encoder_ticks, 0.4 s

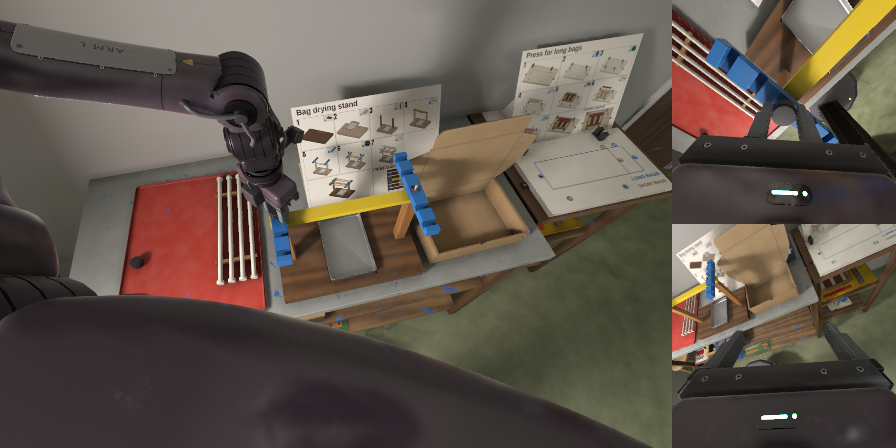R joints 71 132 -88 110 -34 44 -105, 320 -525 404, 64 42 -64, 33 -91 -26, 110. L joints 108 54 -124 118 -68 0 -53, 404 238 268, 1 1 -100, -40 -91 -1, 33. Torso joints 911. Base. Head 17 60. Camera 117 18 805, 47 15 -87, 30 -96 0
2850,3548,1043,3298,1666,2552,854,110,3275,2665,636,3392,1273,2045,1445,33,911,0,0,2048,2244,2733

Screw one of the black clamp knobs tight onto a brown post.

2851,3548,1042,3299,1666,2552,854,110,3295,2662,609,3393,1294,2053,832,27,912,0,0,2048,2243,2732
